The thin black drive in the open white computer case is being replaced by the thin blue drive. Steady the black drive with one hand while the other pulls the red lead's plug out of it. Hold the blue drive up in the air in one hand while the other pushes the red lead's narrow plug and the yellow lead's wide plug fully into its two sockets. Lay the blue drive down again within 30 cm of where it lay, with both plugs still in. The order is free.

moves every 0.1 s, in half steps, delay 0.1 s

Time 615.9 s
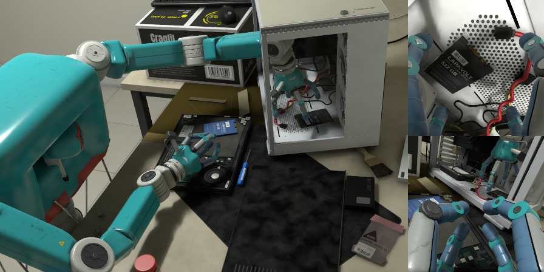C536 R480712525570494571564549441026t500481623i520500623m500520623r480500624e414707421 L542714560522598500405521479118t500566624i566500623m500434624r435500623e473679595

L432492504508536493500
L444494503510538497500
L450494501510536499500
L454494501510536501500
L456494501510536501500
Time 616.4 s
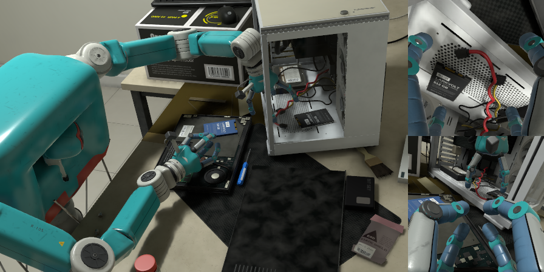C536 R480712525570494571564549441026t500481623i520500623m500520623r480500624e414707421 L526713560528596500405527514118t500566624i566500623m500434623r434500623e464680610

L458496501510536501500
L458496501510536503500
L460494502510536503500
L464496502510536503500
L468498502508536502500
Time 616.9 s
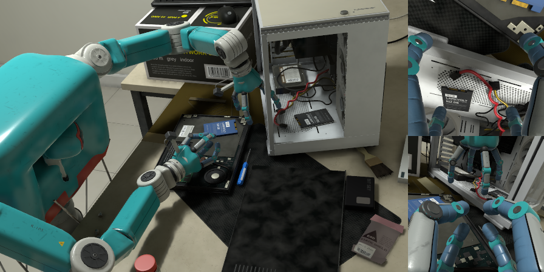C536 R480712525570494571564549441026t500481623i520500623m500520623r480500624e414707421 L515712560527596500416523549118t500566624i566500623m500434623r434500623e460677617

L472498502508536504500
L474498504510536507500
L472500504510536507500
L472498502508536504500
L472498502508536504500
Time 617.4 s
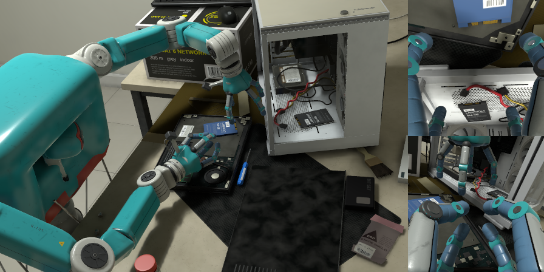C536 R480712525570494571564549441026t500481623i520500623m500520623r480500624e414707421 L507713561522598499437515576118t500566624i566500623m500434623r434500623e457674620

L472498502508536504500
L472500502508536504500
L474500502508538504500
L476500505508538506500
L480502503506536506500
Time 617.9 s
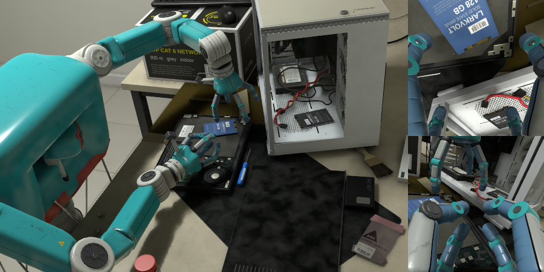C536 R480712525570494571564549441026t500481623i520500623m500520623r480500624e414707421 L500713561518598500468506595118t500566624i566500623m500434623r434500623e454671623

L482504503504536506500
L484504503504536506500
L484504503504536506500
L484506503504538506500
L484506503504538506500
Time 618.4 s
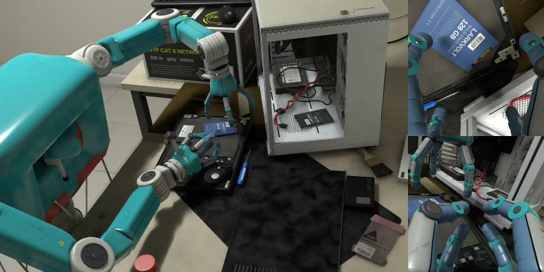C536 R480712525570494571564549441026t500481623i520500623m500520623r480500624e414707421 L495715562511599498502501600118t500566624i566500623m500434623r434500623e453669625

L484504501504536506500
L486504501504536506500
L486506503504538506500
L484506503502538506500
L484504503502536506500
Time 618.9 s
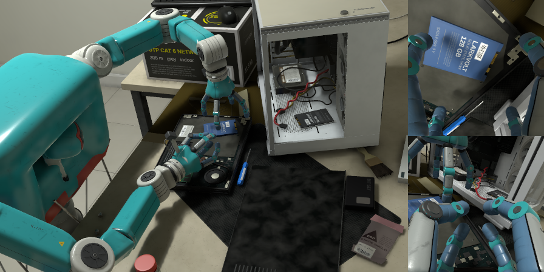C536 R480712525570494571564549441026t500481623i520500623m500520623r480500624e414707421 L491717562505600498538500592118t500566624i566500623m500434623r434500623e452669625

L486504503504534504500
L486504503504532504500
L488502501502526504500
L490502501502520504500
L494500502502514502500
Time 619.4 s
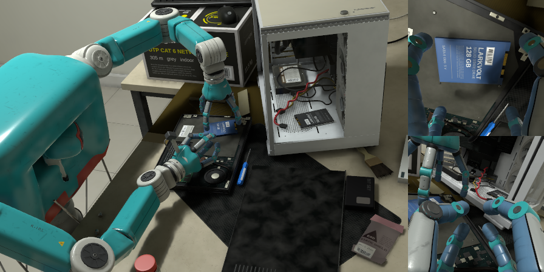C536 R480712525570494571564549441026t500481623i520500623m500520623r480500624e414707421 L487719563500600500565500576118t500566624i566500623m500434623r434500623e451669625

L498498500
L500498500500500500500
hold
hold
L496514500
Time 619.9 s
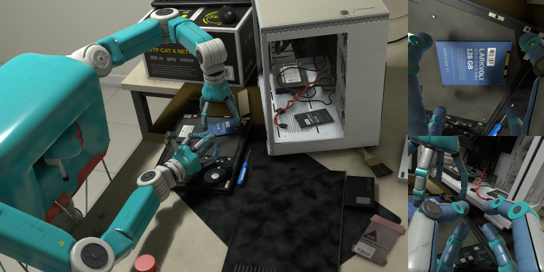C536 R480712525570494571564549441026t500481623i520500623m500520623r480500624e414707421 L487719563499600501566500575118t500566624i566500623m500434623r434500623e452669625

L492540500500500498500
L492538500
L496516500
hold
L498498500
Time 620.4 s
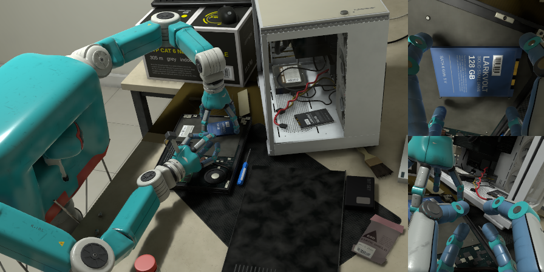C536 R480712525570494571564549441026t500481623i520500623m500520623r480500624e414707421 L486726563500600501566499575118t500566624i566500623m500434623r434500623e451672626

hold
L498500500
L500504502
L500508502
L498508500
L498508500
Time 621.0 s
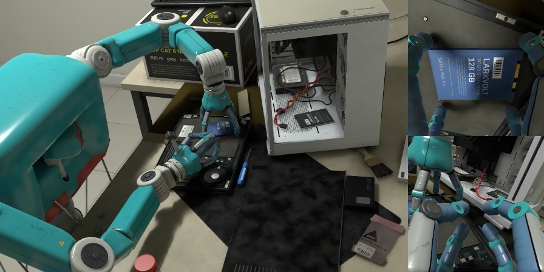C536 R480712525570494571564549441026t500481623i520500623m500520623r480500624e414707421 L486728563500600501566500575118t500566624i566500623m500434623r434500623e451673626

L498508500
L498508500
L500508500
L498498500
L498496500
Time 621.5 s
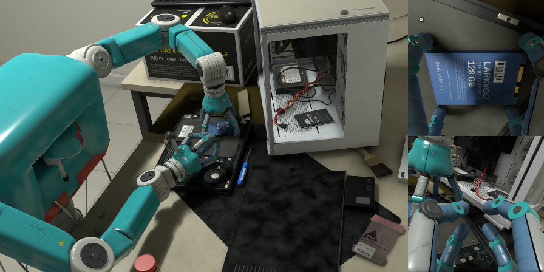C536 R480712525570494571564549441026t500481623i520500623m500520623r480500624e414707421 L486730563500600500567500575119t500566624i566500623m500434623r434500623e451674625

hold
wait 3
L500500500t500496500i496500500m500504500r505500500
L500504500t500495500m500505500r506500500
L500508500i496500500
L498510502500500500500t500497500i495500500m500506501r506500501
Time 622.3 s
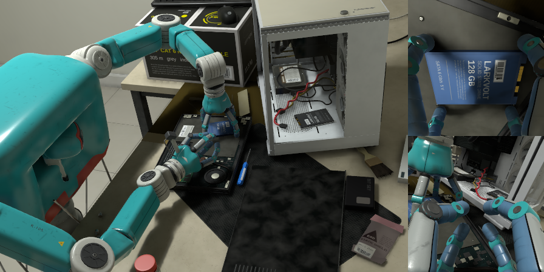C536 R480712525570494571564549441026t500481623i520500623m500520623r480500624e414707421 L486730563500600500566500575115t500563624i564500623m500435623r437500623e451674625

L498512502m500507501r507500501
Lt500497500i494500501
Lt500496500i493500501
Lm500508501r507500501
Lt500496500
Li492500501m500508501r507500501
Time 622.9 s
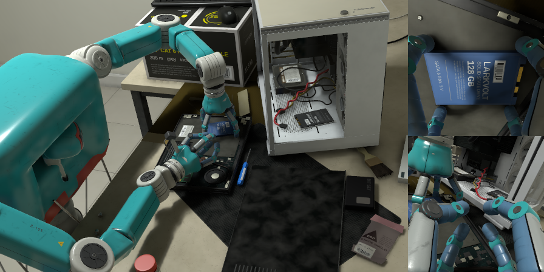C536 R480712525570494571564549441026t500481623i520500623m500520623r480500624e414707421 L486730563500600500567500575112t500561623i564500622m500436622r438500622e451674625

Lm500508501r502500501
Lt500499501m500508501
Lt500502500i492500501m500508501
Lm500508501
Lt500502500i492500501m500508501
hold
Li492500501m500508501
L500506502m500508501
L500502502i497500501m500508501
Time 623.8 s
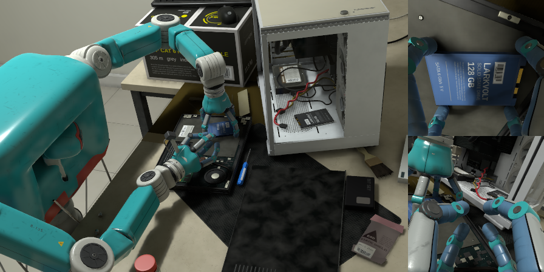C536 R480712525570494571564549441026t500481623i520500623m500520623r480500624e414707421 L486730563500600500566500575107t500561623i560500622m500441622r439500623e451674626

L498498502m500503501
L498492504t500495500i492500501m500508501r507500501
L498488502t500491501i486500501m500513501r513500501
L500484500t500490501i483500501m500515501r514500501
L500480500m500515500
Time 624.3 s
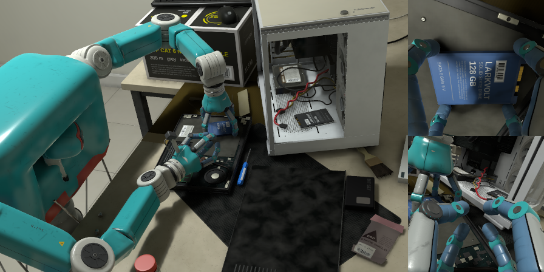C536 R480712525570494571564549441026t500481623i520500623m500520623r480500624e414707421 L486729563500600500566500575099t500558623i557500623m500445623r444500623e451673626

L500480502
L498476502
L498476502t500493499i485500499m500514499r507500499
L500484500t500491499i489500498m500511498r509500498
Lt500499499i495500499m500505500r504500499
